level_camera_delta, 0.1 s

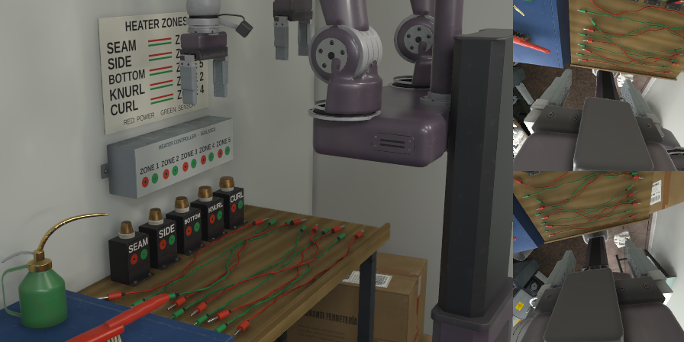R 84 168 1674, 0 100 0, 53 0 85, 94. L -104 228 1442, 0 100 0, 53 0 85, 94. Base. Camera 680, 0 26 97, 100 1 0

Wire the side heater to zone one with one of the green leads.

R501512498500500500500 L500512499500500500500 B500500500
